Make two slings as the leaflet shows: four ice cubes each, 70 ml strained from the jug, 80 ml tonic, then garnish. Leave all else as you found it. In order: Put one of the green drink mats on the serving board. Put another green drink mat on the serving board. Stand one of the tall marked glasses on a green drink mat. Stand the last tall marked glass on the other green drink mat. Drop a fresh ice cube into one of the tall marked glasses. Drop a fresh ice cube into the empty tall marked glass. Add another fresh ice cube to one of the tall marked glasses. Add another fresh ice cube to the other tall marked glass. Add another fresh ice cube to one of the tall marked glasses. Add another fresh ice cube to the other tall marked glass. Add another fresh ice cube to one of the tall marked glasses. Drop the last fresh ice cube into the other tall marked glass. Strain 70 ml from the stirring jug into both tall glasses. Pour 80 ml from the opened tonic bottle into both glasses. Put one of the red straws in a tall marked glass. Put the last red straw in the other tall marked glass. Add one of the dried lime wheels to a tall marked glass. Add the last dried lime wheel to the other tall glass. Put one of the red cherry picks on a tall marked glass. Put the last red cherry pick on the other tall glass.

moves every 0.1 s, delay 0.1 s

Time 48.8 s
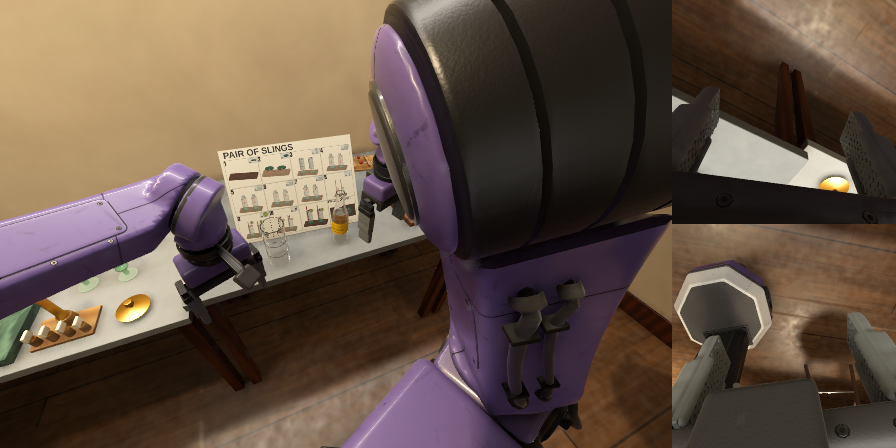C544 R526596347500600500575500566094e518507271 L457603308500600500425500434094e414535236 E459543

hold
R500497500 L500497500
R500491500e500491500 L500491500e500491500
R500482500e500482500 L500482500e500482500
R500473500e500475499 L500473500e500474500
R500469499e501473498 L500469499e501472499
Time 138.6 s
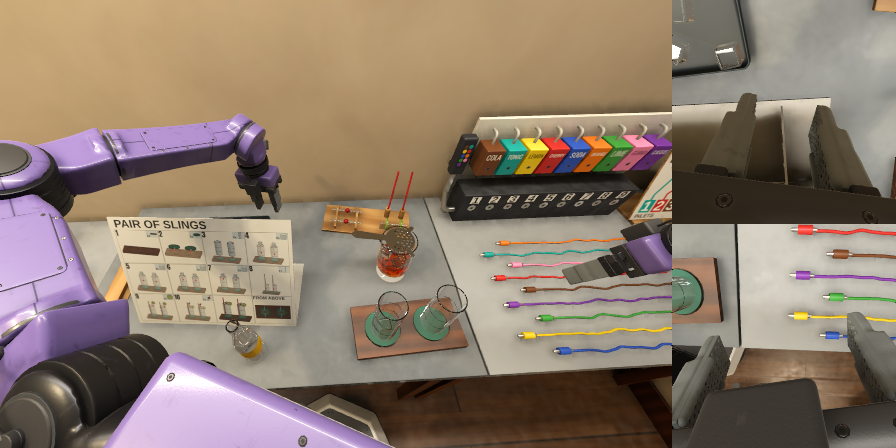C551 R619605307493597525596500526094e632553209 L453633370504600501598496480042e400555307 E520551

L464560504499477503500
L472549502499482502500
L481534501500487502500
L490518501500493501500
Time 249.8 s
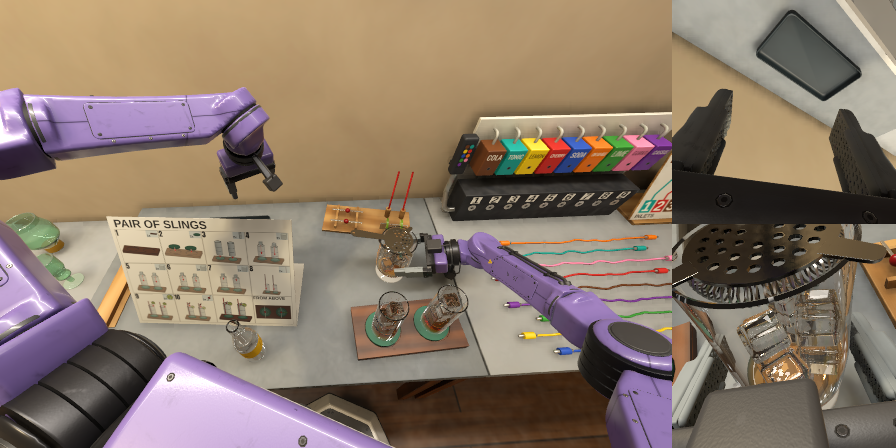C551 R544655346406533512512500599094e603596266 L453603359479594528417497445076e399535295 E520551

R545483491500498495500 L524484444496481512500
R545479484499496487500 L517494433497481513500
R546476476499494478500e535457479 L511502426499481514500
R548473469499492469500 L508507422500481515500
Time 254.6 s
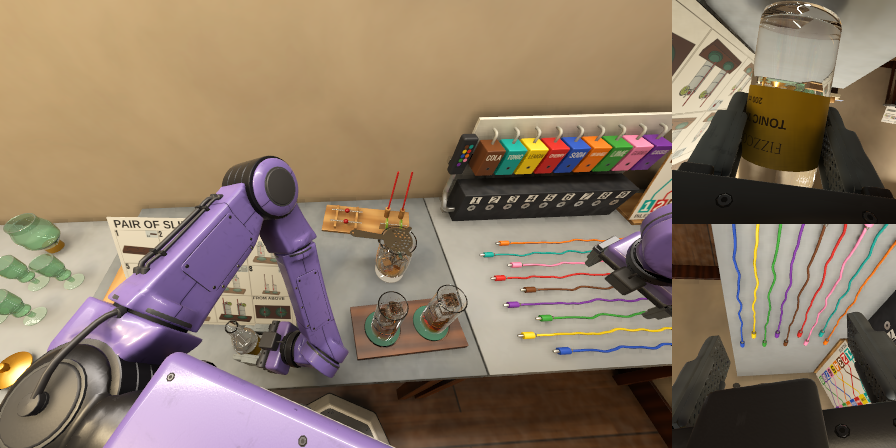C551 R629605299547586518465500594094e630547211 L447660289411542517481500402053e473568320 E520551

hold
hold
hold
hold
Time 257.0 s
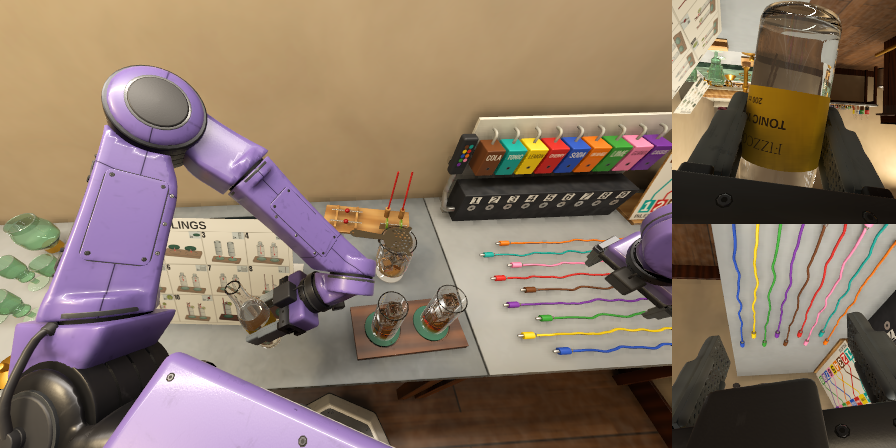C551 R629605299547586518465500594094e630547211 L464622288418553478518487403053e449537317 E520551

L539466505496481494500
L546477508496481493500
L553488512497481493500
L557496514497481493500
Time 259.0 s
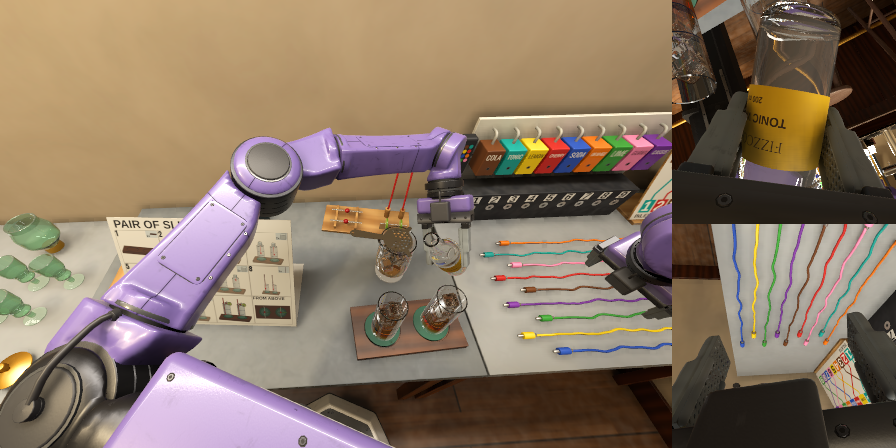C551 R629606299547586518465500594094e630547211 L559611314512569429582453468053e478560317 E520551

L536541518505480493500
L531549518506480493500
L528553517506480494500
L526553516506481494500
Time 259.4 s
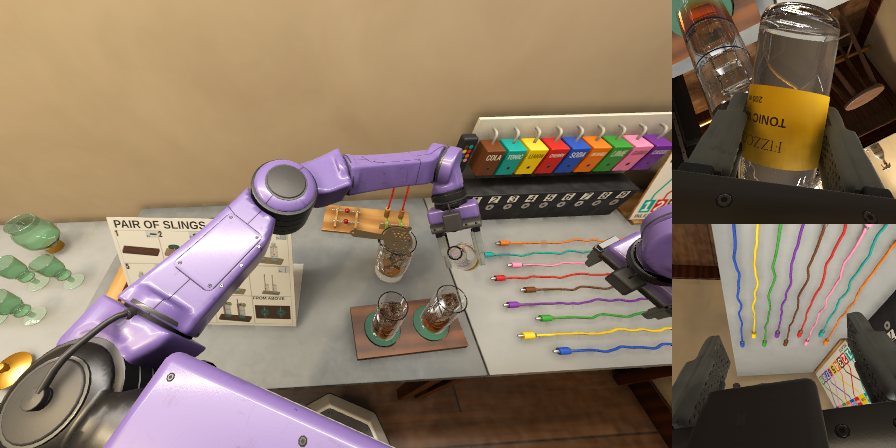C551 R629606299547586518465500594094e630547211 L573623320533571438584447484053e481569316 E520551

L522546514505484495500
L518539511505486495500
L513528508504490497500
L509519505502493498500
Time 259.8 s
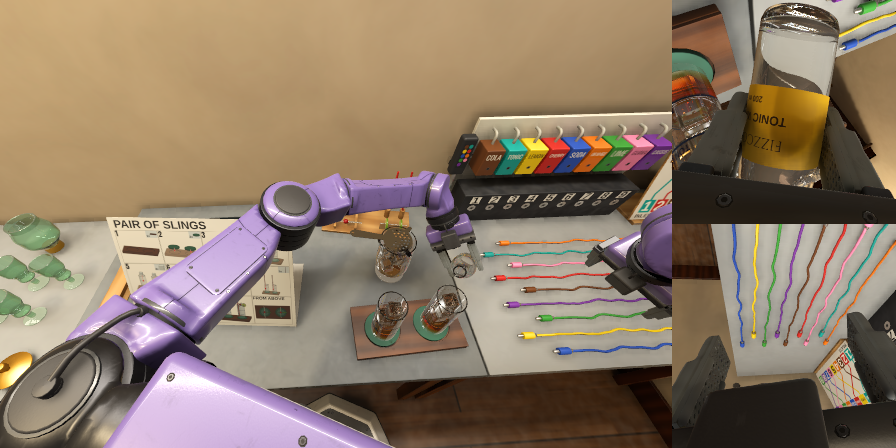C551 R629606299547587518465500594094e630547211 L582641325550572451582442499053e482580315 E520551

hold
hold
hold
hold
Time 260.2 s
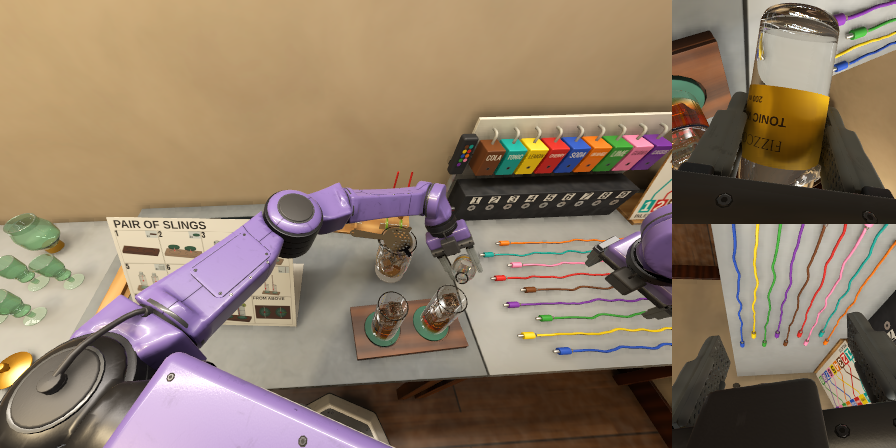C551 R629606299547587518465500594094e630547211 L583644327553572454581441502053e483582314 E520551

L499500500
hold
hold
hold
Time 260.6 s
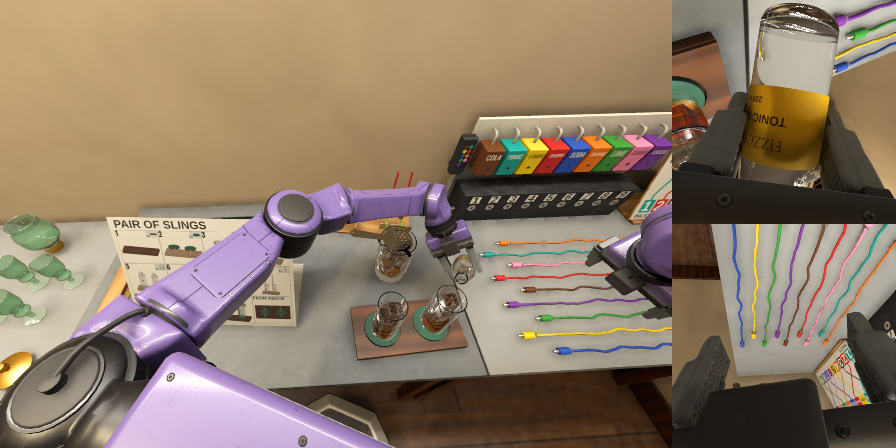C551 R629606299547587518465500594094e630547211 L583644327553572454581441502053e483582314 E520551

hold
hold
hold
L500498501503499498500
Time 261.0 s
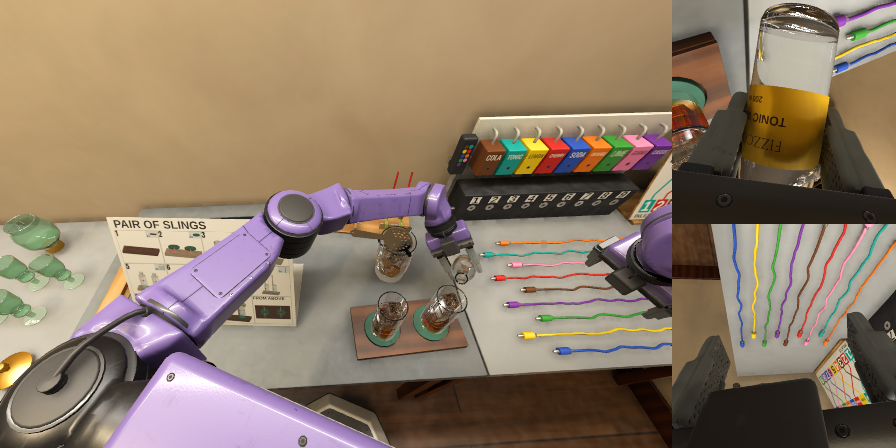C551 R629606299547587518465500594094e630547211 L583645327553572454581441502053e483582314 E520551

L501496502505499497500
L502494506510498494500
L504491508514497492500e483486512
L504488509517497490500e480483513
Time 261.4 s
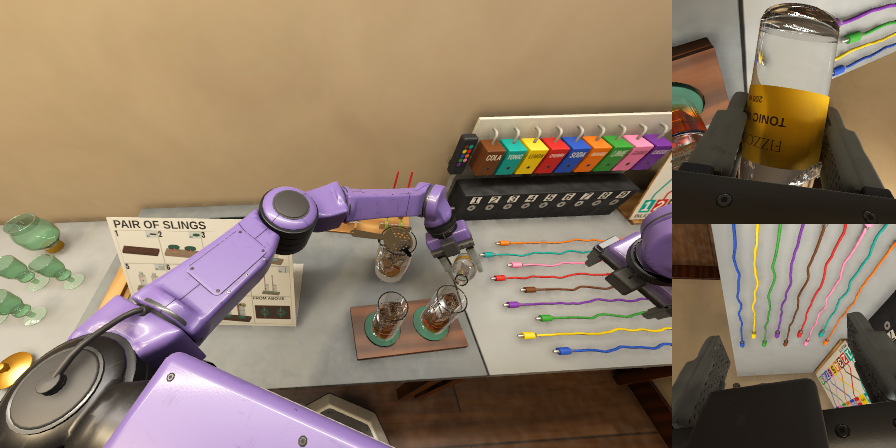C551 R629606299547587518465500594094e630547211 L584644327555572459579439499053e480581316 E520551

L504485509518497488500
L504483508518499487500
L504481507518500486500
L504480505518500486500
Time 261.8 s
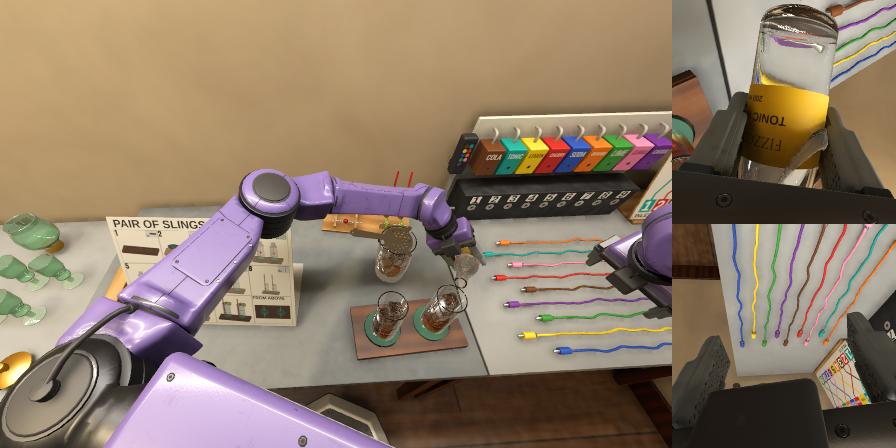C551 R629605299547587518465500594094e630547211 L586639331567571478570430486053e471574321 E520551

L503479504518500486500
L502478502517500487500
L501478502517500488500
L500481500513500490500
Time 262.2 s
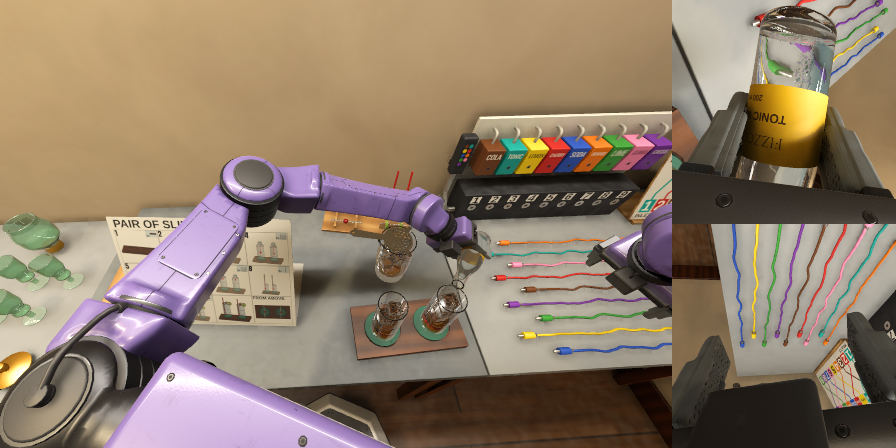C551 R629605299547587518465500594094e630547211 L587633332577564491559424472053e467570322 E520551

L499486500509500493500
hold
L500496500502500498500
hold
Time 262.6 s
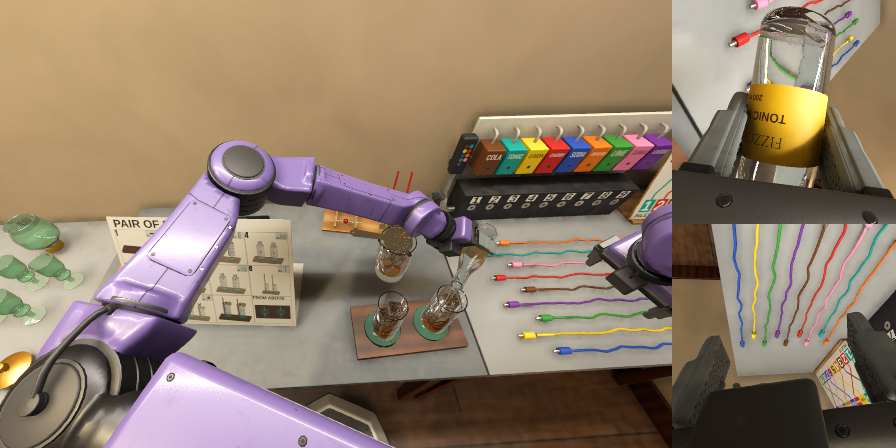C551 R629605299547587518465500594094e630547211 L587628333582557498552423462053e465564323 E520551

hold
hold
hold
hold
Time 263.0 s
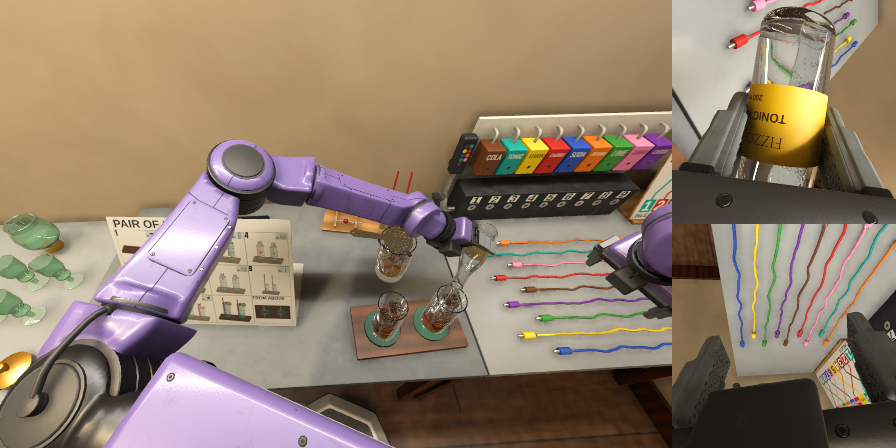C551 R629605299547587518465500594094e630547211 L587628333583556499552423462053e465564322 E520551

hold
hold
hold
hold
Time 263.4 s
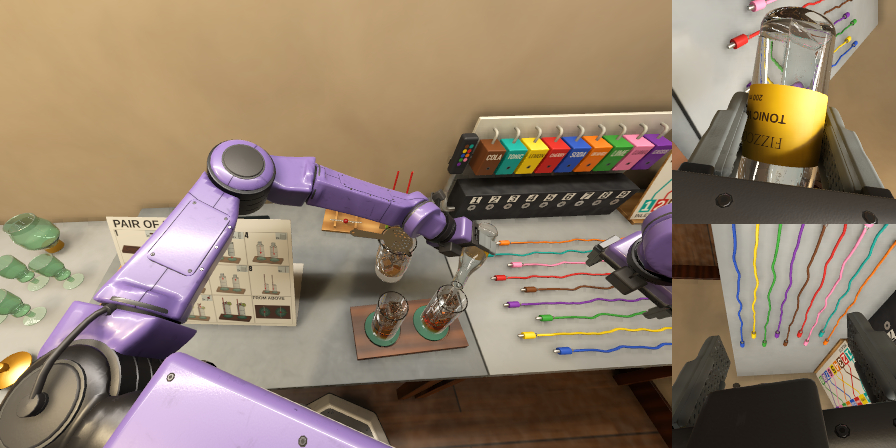C551 R629605299547586518465500594094e630547211 L587628333583556499552423462053e465564322 E520551

hold
hold
hold
hold
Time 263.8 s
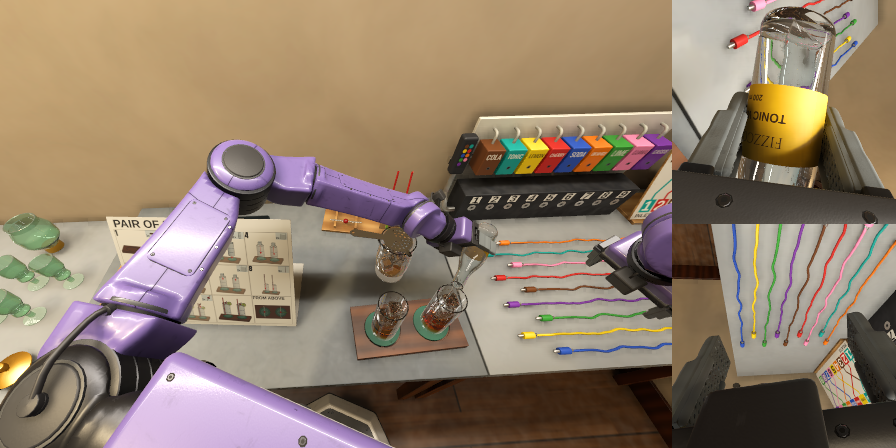C551 R629605299547586518465500594094e630547211 L587628333583556499552423462053e465564323 E520551

hold
hold
hold
hold
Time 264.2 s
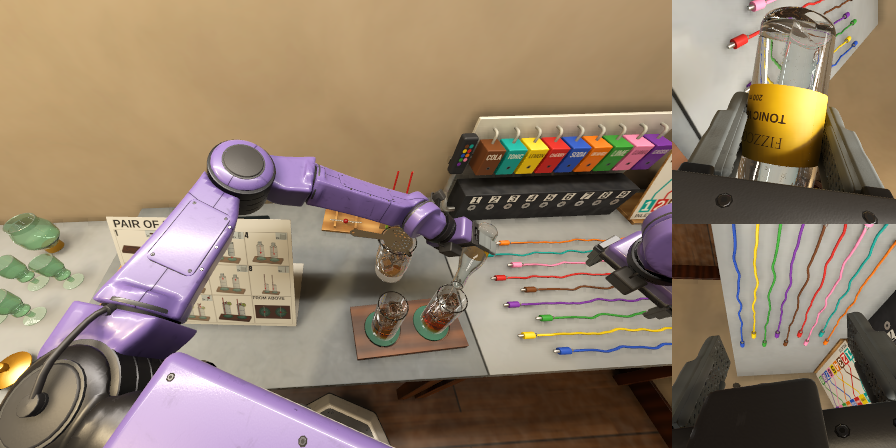C551 R629605299547587518465500594094e630547211 L587628333583556499552423462053e465564323 E520551

hold
hold
L499501500499500501500
L499506500495500504500
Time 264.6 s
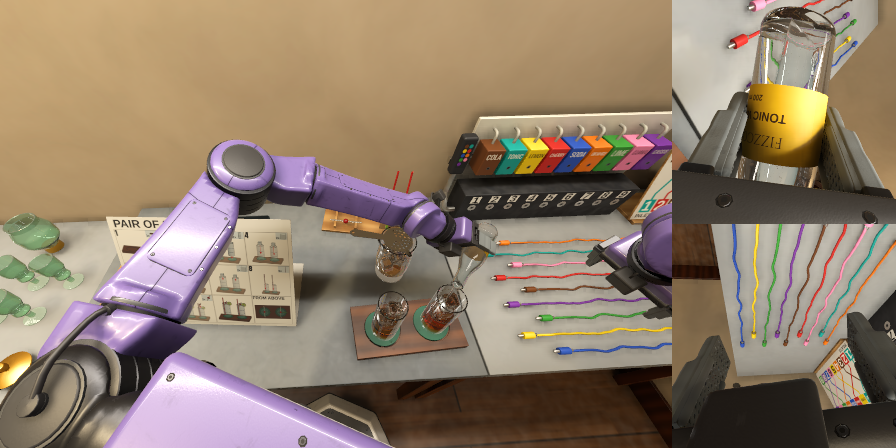C551 R629605299547587518465500594094e630547211 L587628333583556499552423462053e465564323 E520551

L499513499490500507500
L499518498485500511500
L498520497483500512500
L497520496482500513500
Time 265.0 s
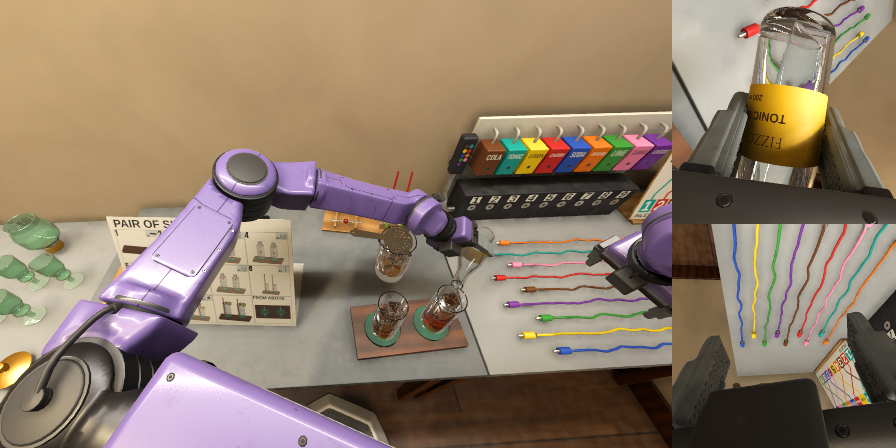C551 R629605299547586518465500594094e630547211 L587632332577563491559424472053e467571322 E520551

L496518496483500512500
L497513495486500510500
L497508496491500507500
L498503498495500504500
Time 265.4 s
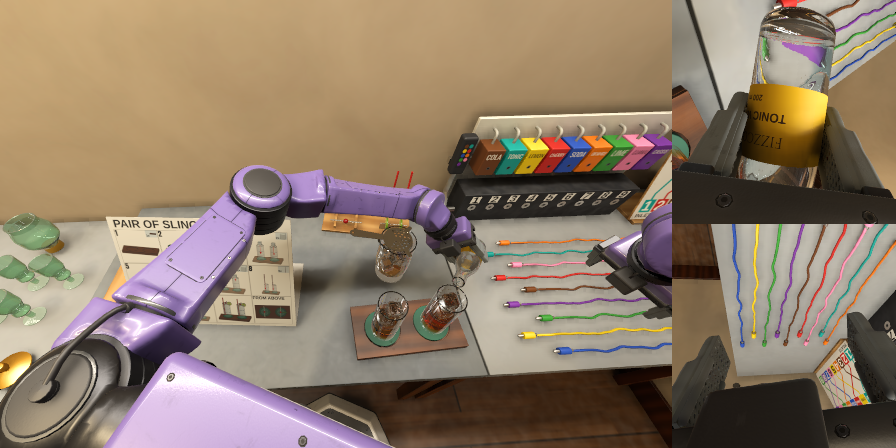C551 R629605299547586518465500594094e630547211 L586638331569570479568428485053e471575321 E520551

hold
hold
hold
hold
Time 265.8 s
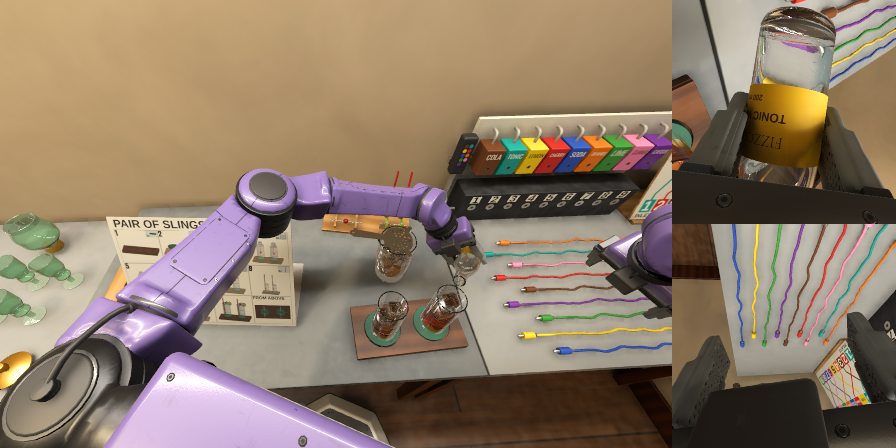C551 R629605299547586518465500594094e630547211 L586639331566571476571430488053e473575320 E520551

hold
hold
hold
L500499500
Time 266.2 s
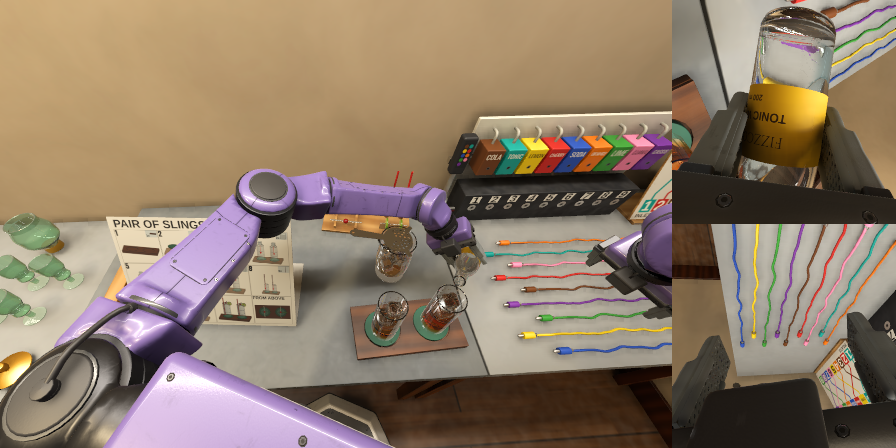C551 R629605299547587518465500594094e630547211 L586639331566571476571430488053e473575320 E520551

hold
hold
hold
L500498500502499498500
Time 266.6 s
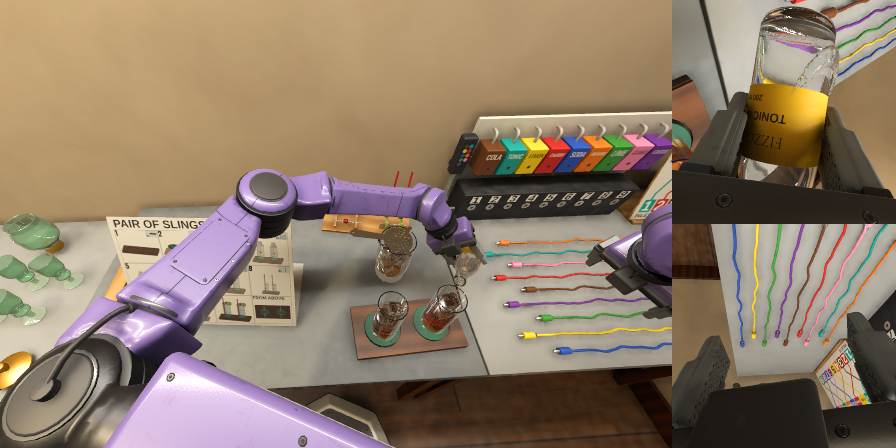C551 R629605299547587518465500594094e630547211 L586639331566571476571430488053e473576320 E520551

L500496501505499497500
L501491502510498494500
L502487503514497491500
L502483504517498489500e487477504
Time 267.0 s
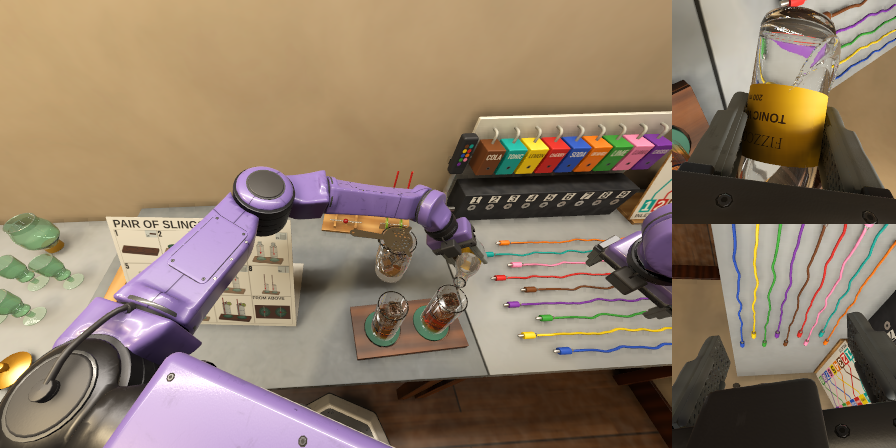C551 R629605299547587518465500594094e630547211 L586638331569570482568429484053e470573321 E520551

L502480503518499487500e490474503
L502478502518499487500
L501478501517500487500
L500481500513500490500
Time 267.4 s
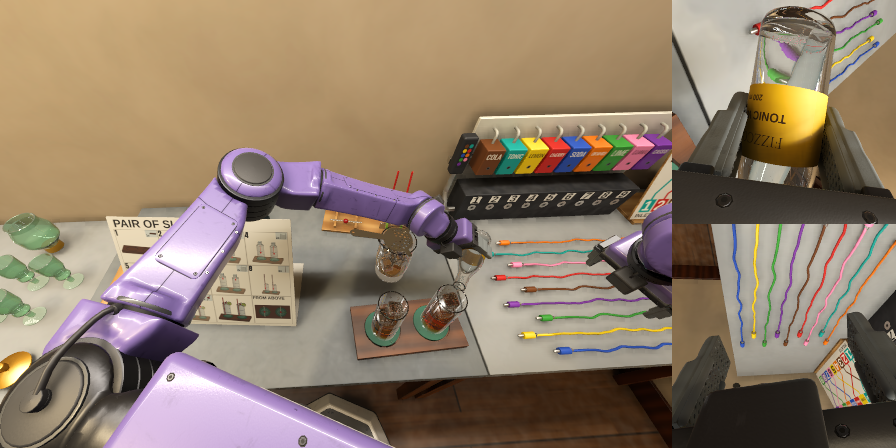C551 R629605299547586518465500594094e630547211 L587631332579561498558424469053e468562322 E520551

L499486499509500493500
L499492500505500496500
hold
hold
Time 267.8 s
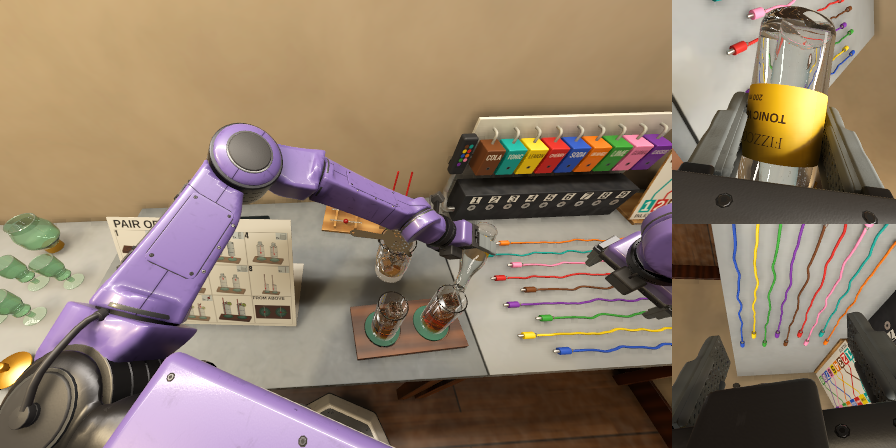C551 R629605299547586518465500594094e630547211 L587627332584554504552423461053e469555320 E520551

L500502500498500501500
L500507499494500504500
L500514499489500508500
L498519499485500511500
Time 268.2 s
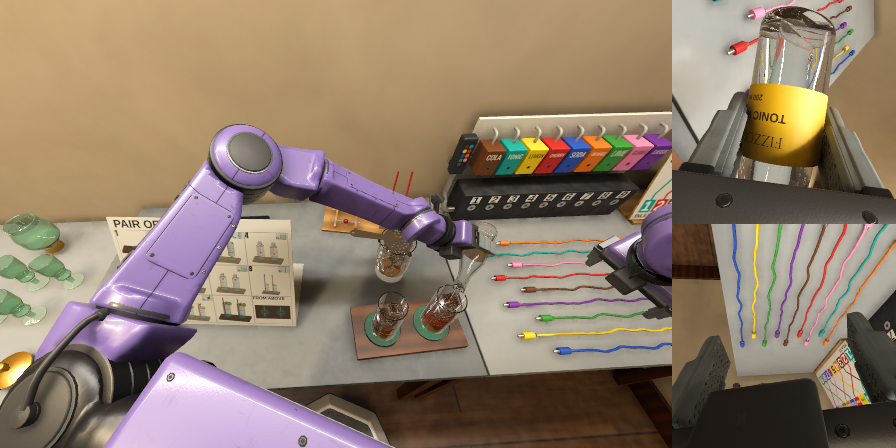C551 R629605299547586518465500594094e630547211 L587628332583555503552423463053e468558321 E520551

L497521499482500513500
L496520497481500513500
L496517495482500512500
L497513494486500510500
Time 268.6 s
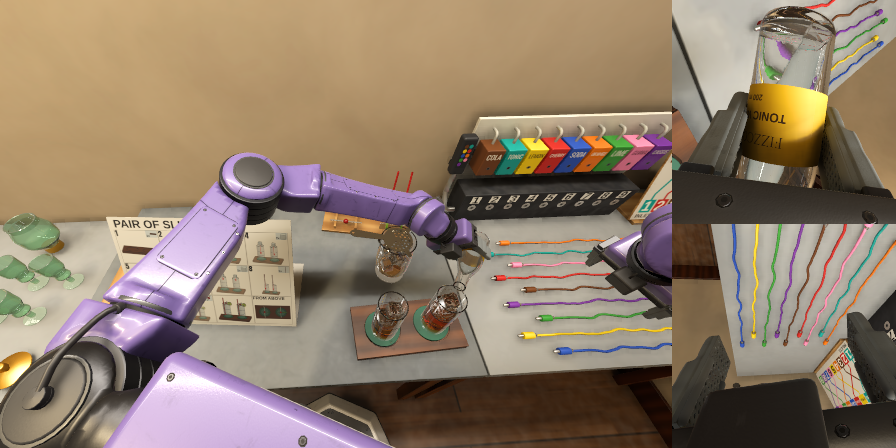C551 R629605299547586518465500594094e630547211 L587636332573567489565427480053e469572321 E520551

L497508495491500507500
L499504497495500504500
hold
hold
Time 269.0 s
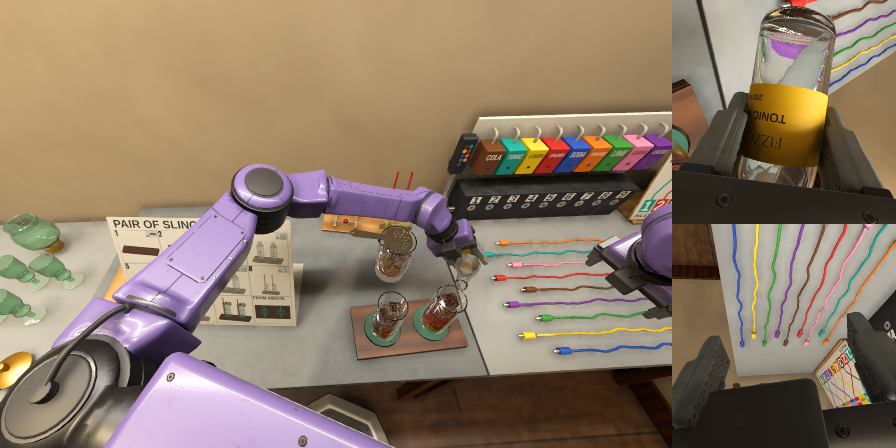C551 R629605299547587518465500594094e630547211 L586639330567571481571430488053e471574321 E520551

L499499500
hold
hold
hold
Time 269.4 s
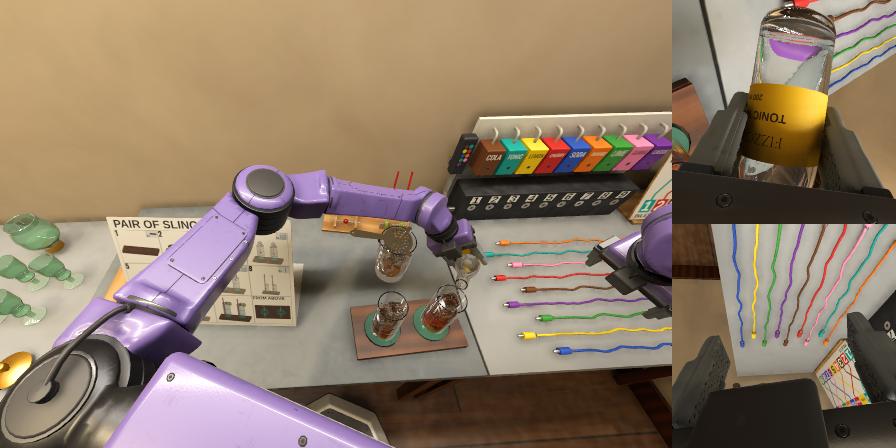C551 R629605299547587518465500594094e630547211 L586639330567572481571430488053e471574321 E520551

hold
hold
hold
hold
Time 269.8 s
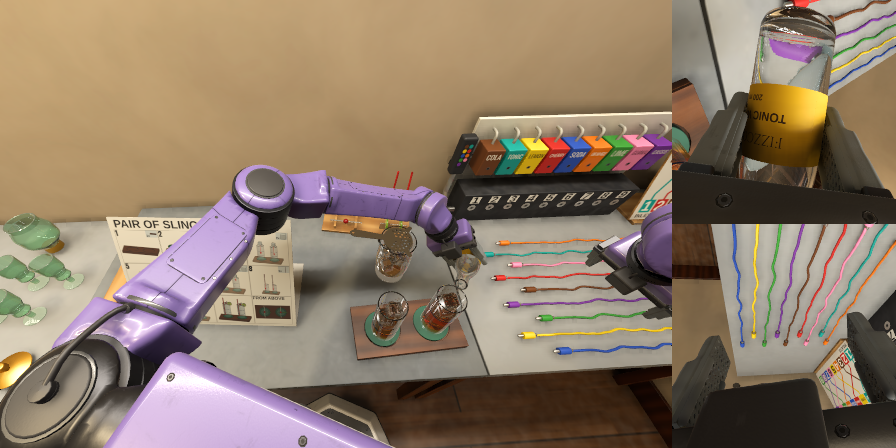C551 R629605299547586518465500594094e630547211 L586639330567572481571430488053e471574321 E520551

hold
hold
hold
L497497502500503500500
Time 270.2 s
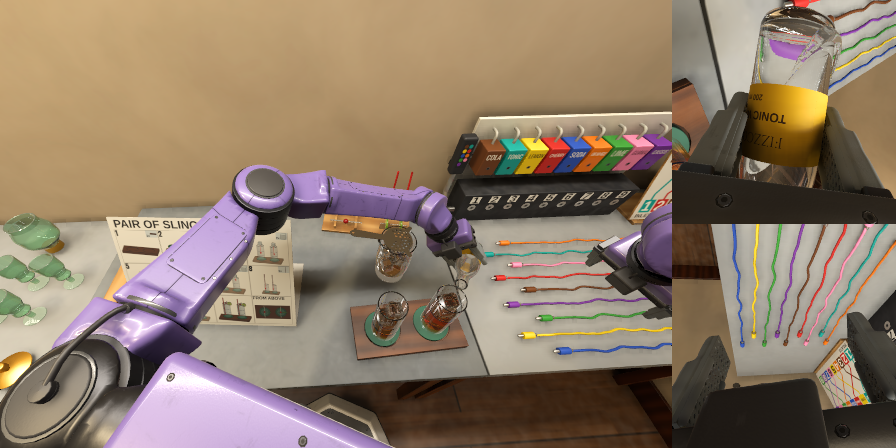C551 R629605299547586518465500594094e630547211 L586639330567572481571430488053e471574321 E520551

L492495503500505500500
L482493502500509500500
L473492498500511500500
L465491492500512500500
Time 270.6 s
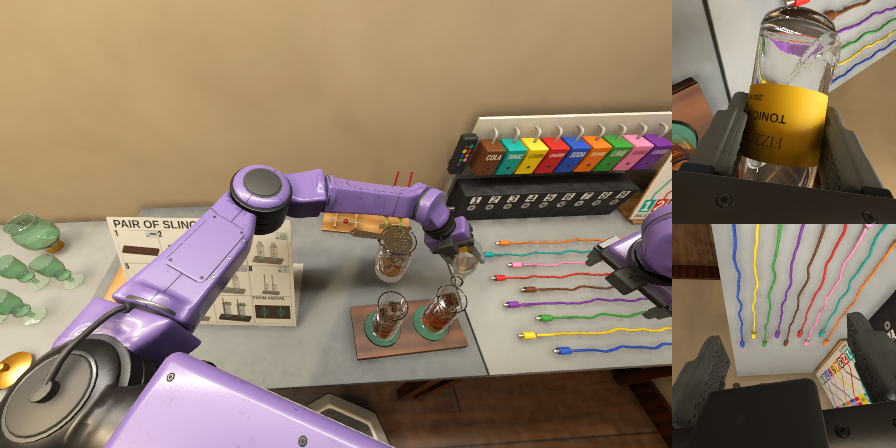C551 R629605299547587518465500594094e630547211 L582638331565572477570431483053e467574322 E520551

L461491487500512500500
L460492482499510500500
L462493479499509500500
L466495480499507500500
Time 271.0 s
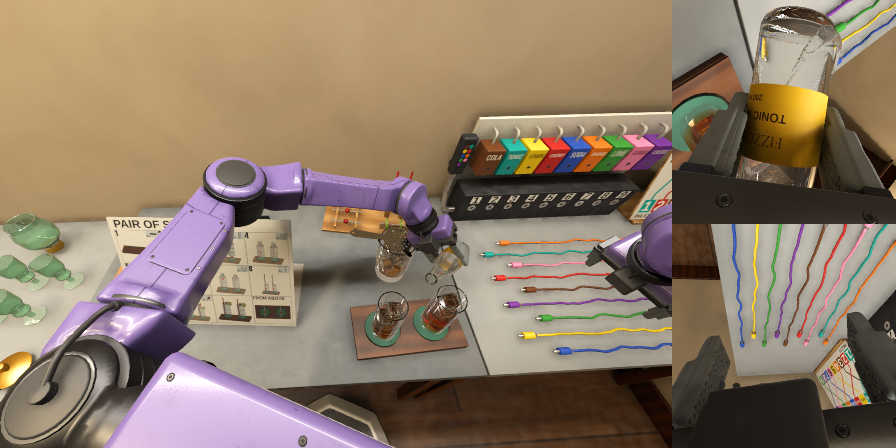C551 R629605299547587518465500594094e630547211 L571636328562572469568431475053e459572324 E520551

L471496482500506500500
L478497486500504500500
L485498490500503500500
hold
